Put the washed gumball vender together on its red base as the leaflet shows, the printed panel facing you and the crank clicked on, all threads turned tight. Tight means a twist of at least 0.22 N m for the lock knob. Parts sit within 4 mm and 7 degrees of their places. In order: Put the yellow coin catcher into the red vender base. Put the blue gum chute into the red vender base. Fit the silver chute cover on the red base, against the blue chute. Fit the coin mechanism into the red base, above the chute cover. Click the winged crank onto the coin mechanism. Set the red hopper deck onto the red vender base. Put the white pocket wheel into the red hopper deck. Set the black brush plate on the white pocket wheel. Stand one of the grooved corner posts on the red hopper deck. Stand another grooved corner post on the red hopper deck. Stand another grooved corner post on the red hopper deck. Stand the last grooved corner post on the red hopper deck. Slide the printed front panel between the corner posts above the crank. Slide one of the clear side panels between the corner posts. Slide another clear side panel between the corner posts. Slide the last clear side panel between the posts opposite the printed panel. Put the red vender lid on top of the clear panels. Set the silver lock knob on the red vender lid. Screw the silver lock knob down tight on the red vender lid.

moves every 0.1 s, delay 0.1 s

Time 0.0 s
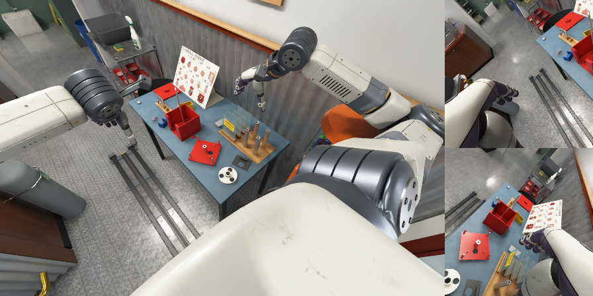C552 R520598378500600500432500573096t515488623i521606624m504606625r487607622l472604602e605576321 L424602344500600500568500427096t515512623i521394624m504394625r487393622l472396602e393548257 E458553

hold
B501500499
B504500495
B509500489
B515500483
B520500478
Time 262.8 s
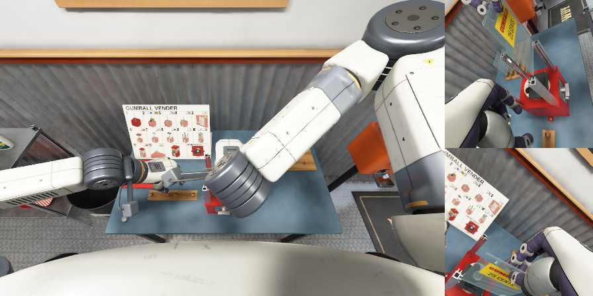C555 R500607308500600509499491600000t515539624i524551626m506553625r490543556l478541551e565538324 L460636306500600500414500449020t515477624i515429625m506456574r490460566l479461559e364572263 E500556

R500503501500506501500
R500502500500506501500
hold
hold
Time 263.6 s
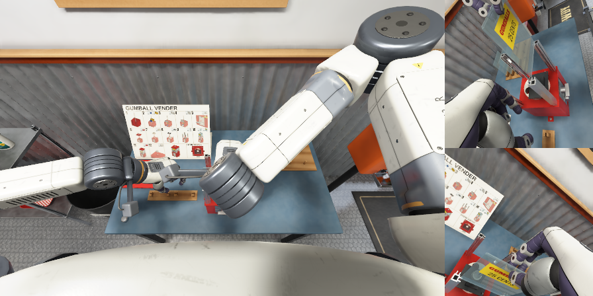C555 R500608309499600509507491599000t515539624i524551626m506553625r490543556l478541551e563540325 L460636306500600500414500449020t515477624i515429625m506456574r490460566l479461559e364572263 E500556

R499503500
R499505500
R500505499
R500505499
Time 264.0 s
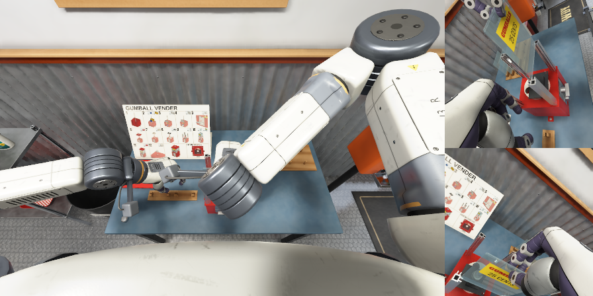C555 R500610309500600509508491599000t515539624i524551626m506553625r490543556l478541551e562541325 L460636306500600500414500449020t515477624i515429625m506456574r490460566l479461559e364572263 E500556

R500505500
R500504500
R500503500
R500502500
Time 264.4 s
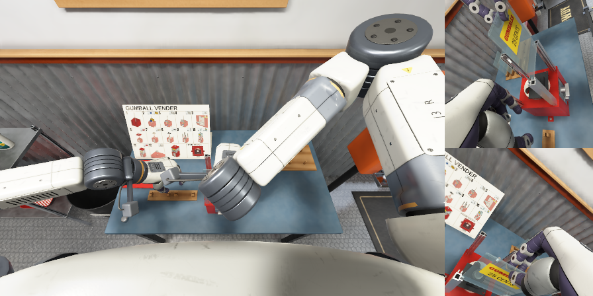C555 R499612308500600509508491599000t515539624i524551626m506553625r490543556l478541551e562542325 L460636306500600500414500449020t515477624i515429625m506456574r490460566l479461559e364572263 E500556

hold
hold
hold
R501508500t502514495i497492497m500495498
R501517500
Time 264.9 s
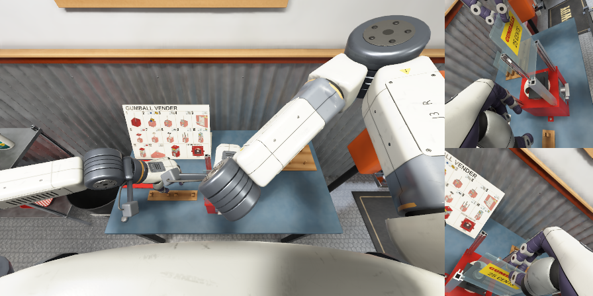C555 R499612308500600509508491599000t515539624i524551626m506553625r490543556l478541551e562543325 L460636306500600500414500449020t515477624i515429625m506456574r490460566l479461559e364572263 E500556

R500529500e494517502
R500535500e493521502
R500540500e491524502
R500542499e491526500
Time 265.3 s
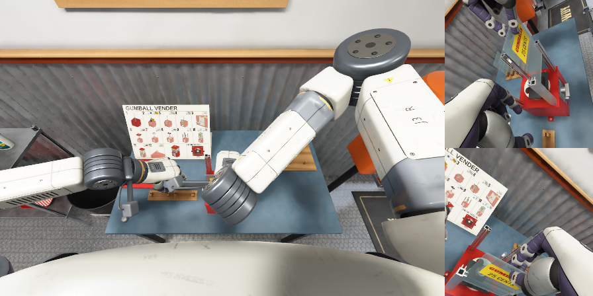C555 R500622309500600509508491599000t514539624i523552626m506554625r490543556l478541551e560548326 L460636306500600500414500449020t515477624i515429625m506456574r490460566l479461559e364572263 E500556

R500542500e495531499
R500541499e502542496
R500538499e509546494
R500530500e513541493
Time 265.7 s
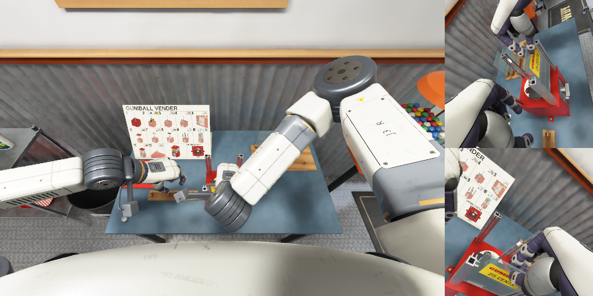C555 R500638308500600509508491599000t514539624i523552626m506554625r490543556l478541551e558561325 L460636306500600500414500449020t515477624i515429625m506456574r490460566l479461559e364572263 E500556

R501520501e510528493
R501513500e508519495
Re504509497
hold
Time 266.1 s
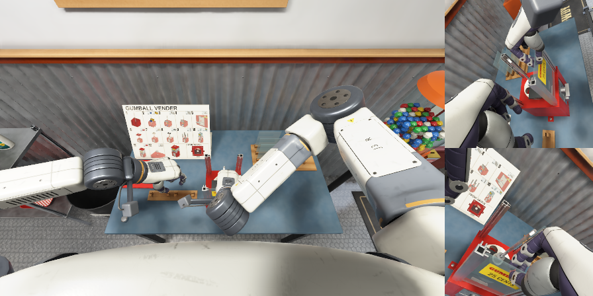C555 R500647308500600509507491599000t514539624i523552626m506554625r490543556l478541551e562573323 L460636306500600500414500449020t515477624i515429625m506456574r490460566l479461559e364572263 E500556

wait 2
Rt502510496i499494498m500496498
Rt501503499i500498499m500499499
Rt500499500i500501500m500501500
Rt500497500i500503500m500503500
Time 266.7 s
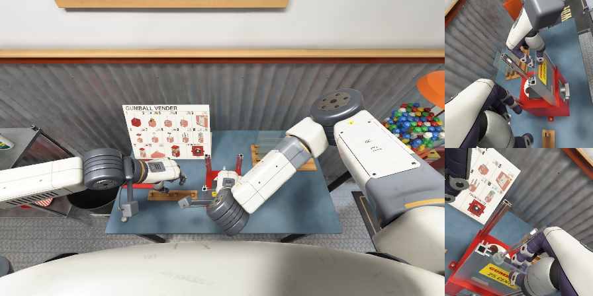C555 R500648308500600509508491599000t514538624i524552626m506554625r490543556l478541551e562574323 L460636306500600500414500449020t515477624i515429625m506456574r490460566l479461559e364572263 E500556

Rt500495500i500506500m500505500
Rt500492500i499510500m500507500r500498504l500499501
Rt501496500i500508500r500499503l501498505
Ri500504500m500503500r500498507l500499504
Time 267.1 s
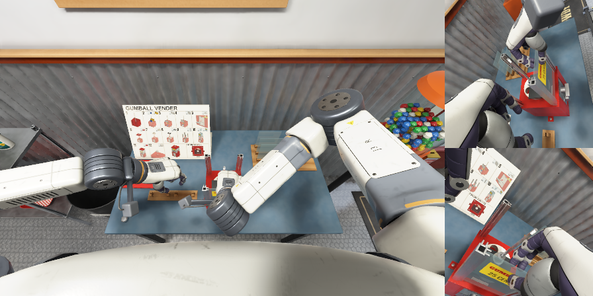C555 R500648308500600509508491599013t514532624i523560626m506560625r490542558l478541552e562574323 L460636306500600500414500449020t515477624i515429625m506456574r490460566l479461559e364572263 E500556

Rr500499504l500499503
Rr500500504l500500502
Rr500500502
Rr500500502l501500502
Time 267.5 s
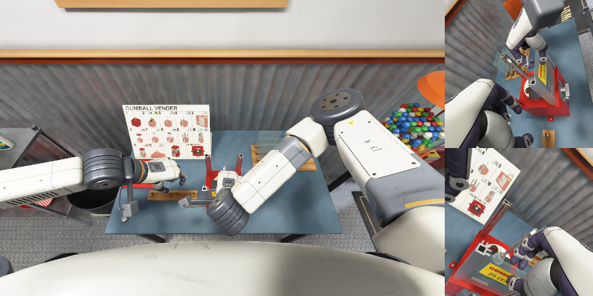C555 R500648308500600509508491599015t515532624i523562626m506562625r490541563l478540556e562574323 L460636306500600500414500449020t515477624i515429625m506456574r490460566l479461559e364572263 E500556

Rr500500502
Rr500500502l500500502
R500497500r500499501 L502497503
R500491500r500499501l500500501 L505493508
R501482501 L510486515
R502474502 L514480521
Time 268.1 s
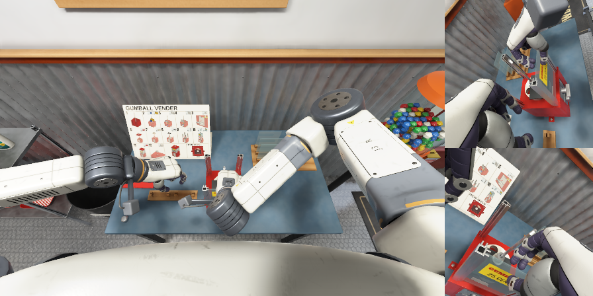C555 R500646308500600509508491599015t515532624i523562626m506562625r490540566l478539559e563574323 L461635308500600500414500449020t515477624i515429625m506456574r490460566l479461559e365572265 E500556

R509474505t500499500i501501499m500501500e512480503 L515478523
R518481510e524478502 L513482519
R531490516499499500500i500501500e540476497 L509488512
R543496522e555476490 L505494506
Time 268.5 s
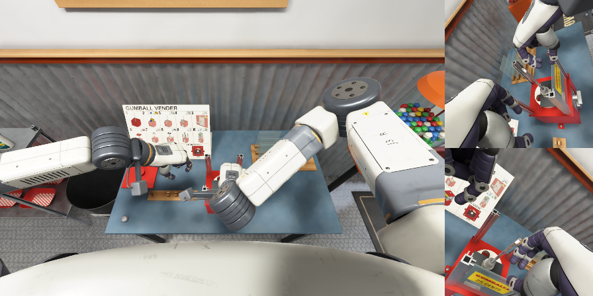C555 R503637310499600509507491599016t515531624i524562625m506563625r490540566l478539559e567567324 L466627315500600500414500449020t515477624i515429625m506456574r490460566l479461559e368573273 E500556

R551499527e566472484
R554500529500499500500e567474476
R552502530500498500500e567482468
R550505532499498500500e569497458 L500500499500501500500
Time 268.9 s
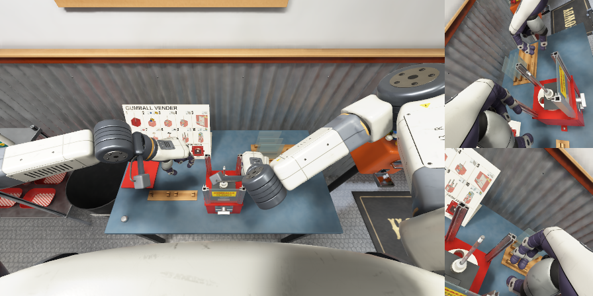C555 R518636319499600508507492599017t515531624i523563625m506563625r490540566l478539559e590557318 L467625317500600500414500449020t515477624i515429625m506456574r490460566l479461559e369573275 E500556

R548510536e560505456
R544514539500499500500e544506462 L500500500
R538520542500498500500e529508471
R532526545e516511482
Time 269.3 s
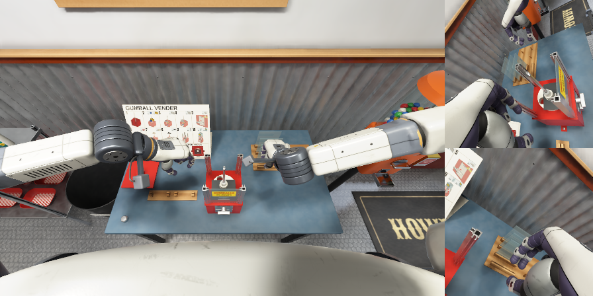C555 R538639334499600507504493600017t515531624i523563625m506563625r490540566l478539559e613556304 L467625317500600500414500449020t515477624i515429625m506456574r490460566l479461559e369573275 E500556

R526529546500499500500
R521533547500499500500
R517534547500498500500
R516535547e484512514
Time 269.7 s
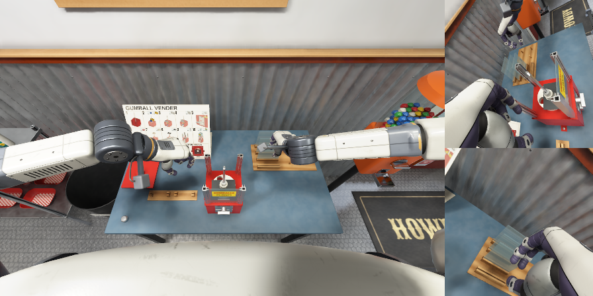C555 R550650351500600506502494600017t515531624i523563625m506563625r490540566l478539559e617560299 L467626317500600500414500449020t515477624i515429625m506456574r490460566l479461559e369573275 E500556

R516535547500499500500e481512516
R515535546500499500500e478514517
R513531541
R510525533500499500500
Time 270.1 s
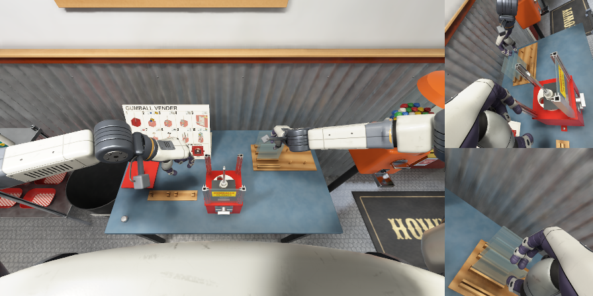C555 R555662367500600506500494600017t515531624i523563625m506563625r490540566l478539559e610565305 L467626317500600500414500449020t515477624i515429625m506456574r490460566l479461559e369573275 E500556

R506516521
R502507510
hold
hold
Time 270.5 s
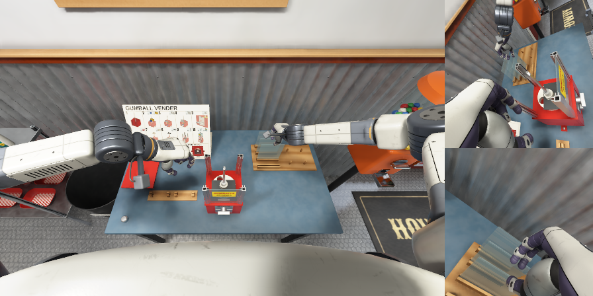C555 R559671378500600505499495600017t515531624i523563625m506563625r490540566l478539559e605569308 L467626317500600500414500449020t515477624i515429625m506456574r490460566l479461559e369573275 E500556

hold
R499506501
R500513501
R500519501
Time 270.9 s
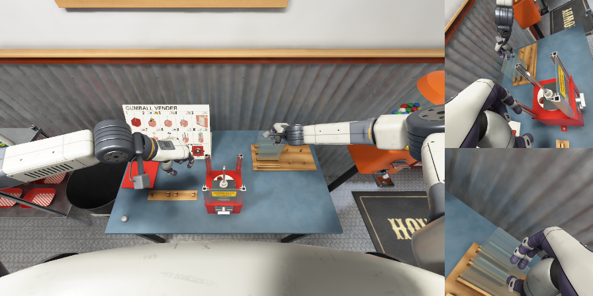C555 R559671379500600506499494600017t515531624i523563625m506563625r490540566l478539559e605570308 L467626317500600500414500449020t515477624i515429625m506456574r490460566l479461559e369573275 E500556

R500520501
R499518500e491512503
R499514500
R500508500501500499500
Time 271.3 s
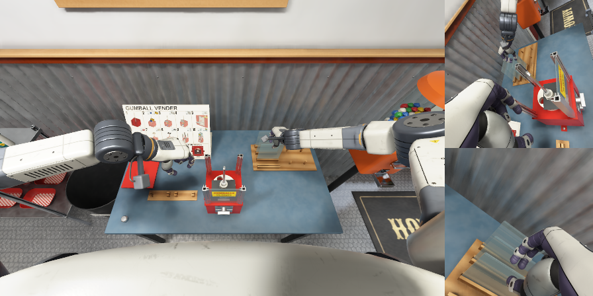C555 R559678379500600505499495600017t515531624i523563625m506563625r490540566l478539559e602575308 L467626317500600500414500449020t515477624i515429625m506456574r490460566l479461559e369573275 E500556

hold
hold
Rt500504500i500495500m500495500
hold
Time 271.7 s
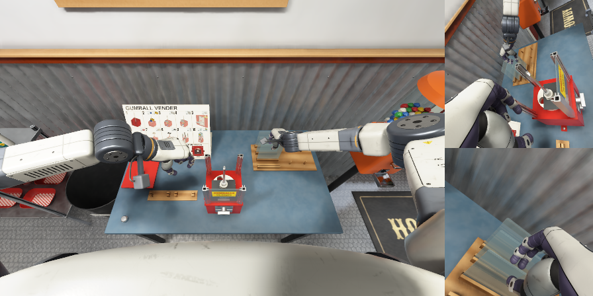C555 R559680379500600506499494600017t515531624i523563625m506563625r490540566l478539559e601576308 L467626317500600500414500449020t515477624i515429625m506456574r490460566l479461559e369573275 E500556

Rt500504500i500494500m500495500
Rt500504500i500494500m500495500
Rt500504500i500494500m500495500
Rt500504500i500494500m500495500
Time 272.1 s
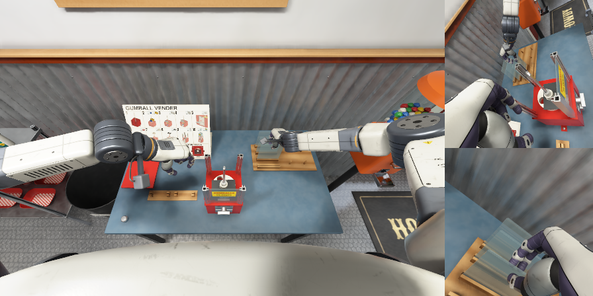C555 R559680379500600506499494600008t515535624i524557626m506558625r490540566l478539559e601576308 L467626317500600500414500449020t515477624i515429625m506456574r490460566l479461559e369573275 E500556

Rt500504500m500495500
Rt500502499i500498499m500499499
Rt501507497i499496498m500498498r500500498l501500499
Rt501513495i498494497m499496497r500500497l501500497
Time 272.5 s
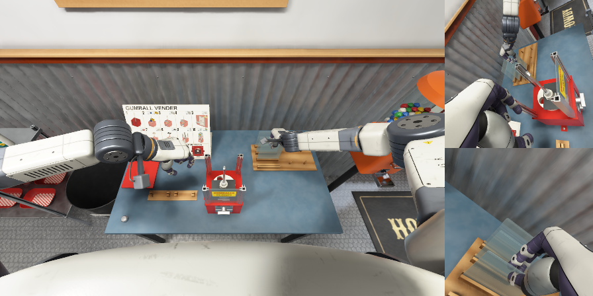C555 R559680379500600506499494600000t515537625i524552626m506553626r490540566l478539559e601576308 L467626317500600500414500449020t515477624i515429625m506456574r490460566l479461559e369573275 E500556

R500499501
R500494500m500495497r500500497l501500497
R500487500i499493497r500500497
R500479499r500500497l500500498
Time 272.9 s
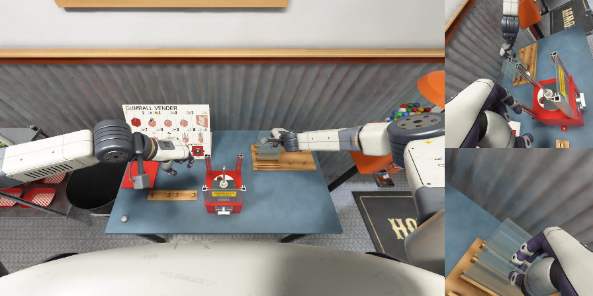C555 R559680379500600506499494600000t515539624i523552626m506553625r490540563l479539556e601576308 L467626317500600500414500449020t515477624i515429625m506456574r490460566l479461559e369573275 E500556

R498472498499499500500m499495498r500500497l500500498
R494468493497494499500
R489467488495488498500i498494498r500501497l500501498e512471498
R486467484494483497500e513476495
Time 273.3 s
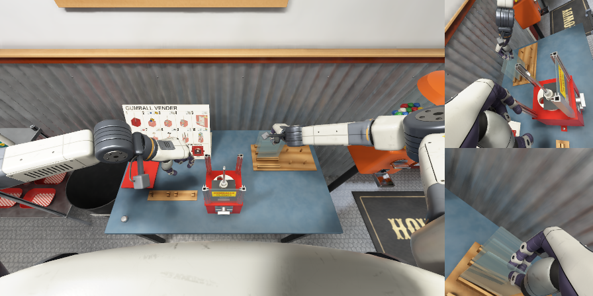C555 R558670378501600505496495600000t515539624i524551625m506553625r490540560l479540554e605569308 L467626317500600500414500449020t515477624i515429625m506456574r490460566l479461559e369573275 E500556

R484467482493481497500e512479494
R483467480493480497500t502512496r499501499l500501499e509476496
R482467480493480497500e506475498
R482468480492480497500e505478498
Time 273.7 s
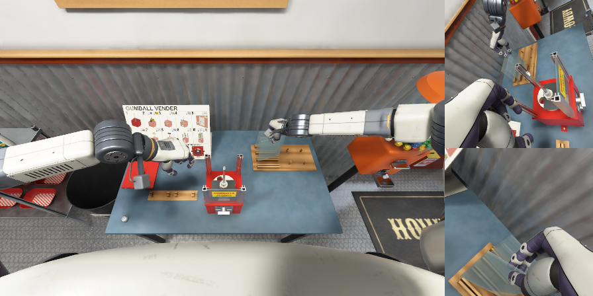C555 R552658371505600497473504596000t515539624i524552625m506553625r490541557l479541552e609560306 L467626317500600500414500449020t515477624i515429625m506456574r490460566l479461559e369574275 E500556

R481467481492480497500r500501499l500501499e505481497
R481468480492480497500e501481499
R481467479493480497500e497477502
R481469479492481497500
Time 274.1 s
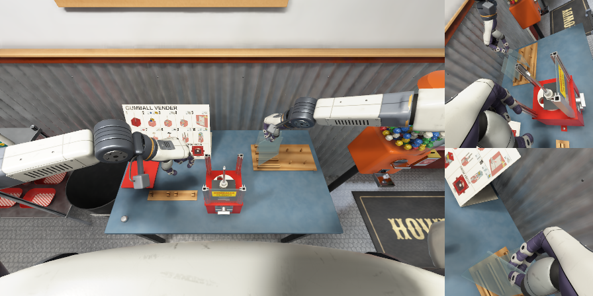C555 R546645363511599490449514585000t515539624i524552626m506553625r490542556l478542551e611552305 L467625317500600500414500449020t515477624i515429625m506456574r490460566l479461559e369573275 E500556

R481469479493480497500
R481470479493480498500
R481471478495480499500
R481472477498481503500
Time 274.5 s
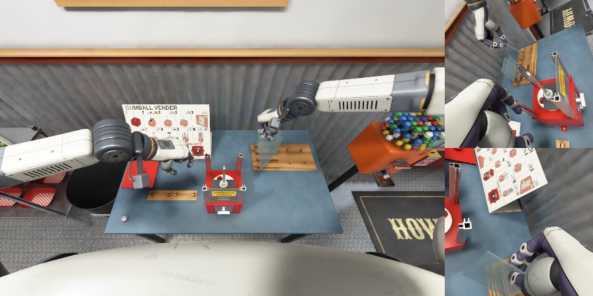C555 R540634355517597486432522570000t515539624i524552626m506553625r490542556l478542551e610543306 L467625317500600500414500449020t515477624i515429625m506456574r490460566l479461559e369573275 E500556

R481472476501481507500
R482473475503482509500
R482473475503482509500e511495489
R482475475503482509500
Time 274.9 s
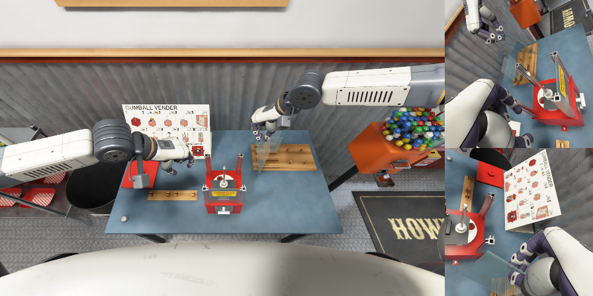C555 R532622345515598490414518547000t515539624i524552626m506553625r490542556l478542551e613541303 L467625317500600500414500449020t515477624i515429625m506456574r490460566l479461559e369573275 E500556

R481475476503481510500
R481476475503481510500
R481476475503481510500
R482477475502482509500
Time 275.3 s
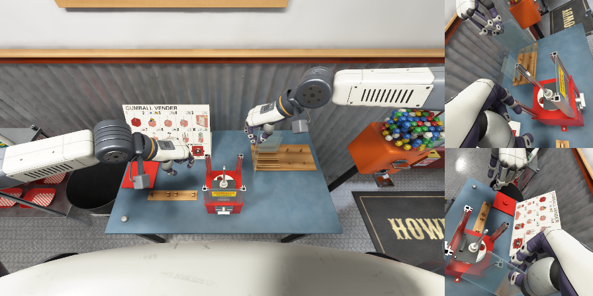C555 R524613336504600497403505525000t515539624i524552626m506553625r490542556l478542551e617541299 L467626317500600500414500449020t515477624i515429625m506456574r490460566l479461559e369573275 E500556

R483479477502483509500
R486486481502486507500
R490495487501491505500
R495504493500495502500
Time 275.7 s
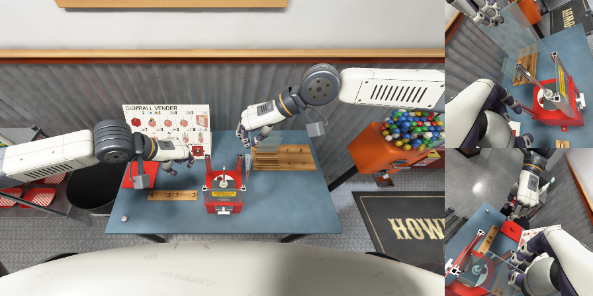C555 R517605327493600500400493502000t515539624i524552626m506553625r490542556l478542551e618543298 L467626317500600500414500449020t515477624i515429625m506456574r490460566l479461559e369573275 E500556

R498509498500498501500
R500508500
hold
hold
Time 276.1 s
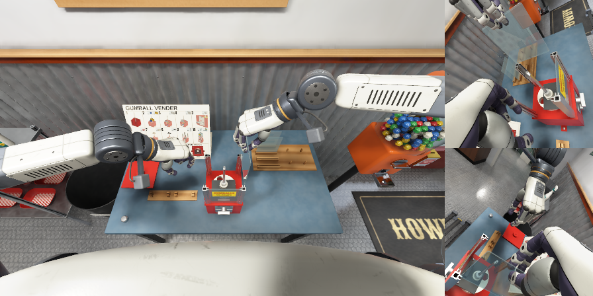C555 R516607325491600500400491498000t515539624i524552626m506553625r490542556l478542551e618545298 L467626317500600500414500449020t515477624i515429625m506456574r490460566l479461559e369573275 E500556

hold
R500501500500501500500e500496500
R500503500500503501500
R499503499500503501500
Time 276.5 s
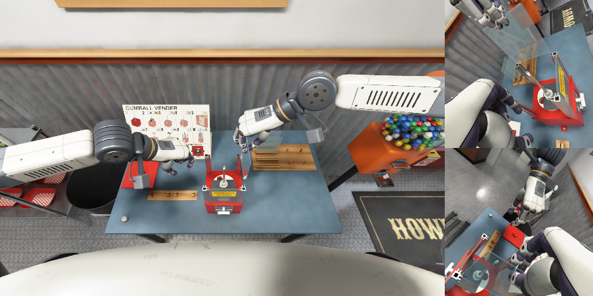C555 R516608325491600500400491498000t515539624i524552626m506553625r490542556l478542551e618545298 L467626317500600500414500449020t515477624i515429625m506456574r490460566l479461559e369573275 E500556

R500503498500503501500
hold
R500501500501501500500i498493497r500501499
hold
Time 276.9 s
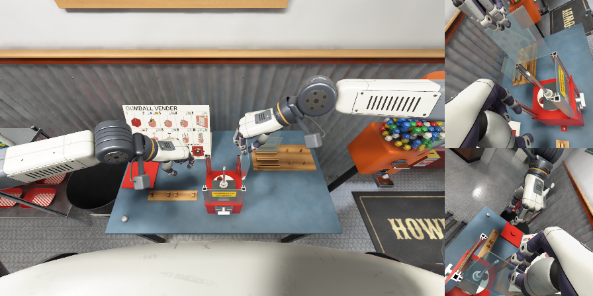C555 R516609325490599500401490502000t515539624i524552626m506553625r490542556l478542551e619545297 L467626317500600500414500449020t515477624i515429625m506456574r490460566l479461559e369574275 E500556

hold
hold
hold
R501501500
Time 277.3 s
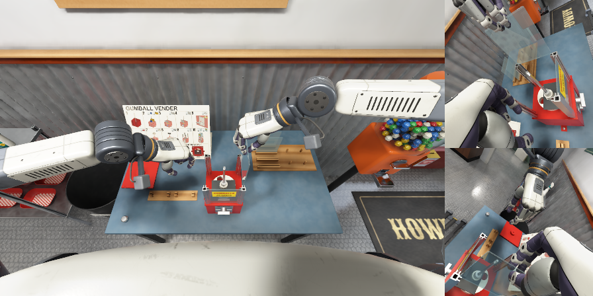C555 R516609325490599501401490502000t515539624i524551625m506553625r490543556l478542551e619545297 L467626317500600500414500449020t515477624i515429625m506456574r490460566l479461559e369574275 E500556

R502502501500501500500
R502504501
R501505501
R500506500
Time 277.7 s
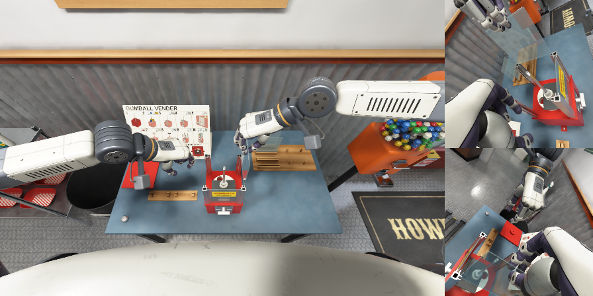C555 R516610325490599501401490503000t515539624i524551625m506553625r490543556l478542551e619545297 L467626317500600500414500449020t515477624i515429625m506456574r490460566l479461559e369574275 E500556

R500506500
R500505500
R500503500
hold
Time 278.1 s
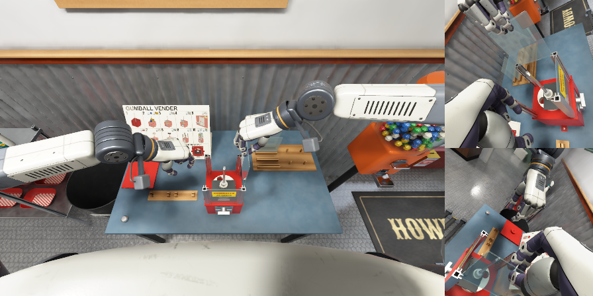C555 R516612325490599501401490503000t515539624i524551625m506553625r490543556l478542551e619547297 L467626317500600500414500449020t515477624i515429625m506456574r490460566l479461559e369574275 E500556

hold
hold
R500508500
R500517500
R500529500
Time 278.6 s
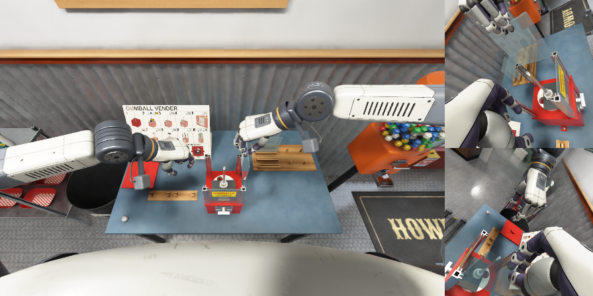C555 R516613325490599501401490503000t515539624i524551625m506553625r490543556l478542551e619547298 L467626317500600500414500449020t515477624i515429625m506456574r490460566l479461559e369574275 E500556

R500536500e495514506
R500541500e493517507
R500542500e493517507
R500543500e492520507
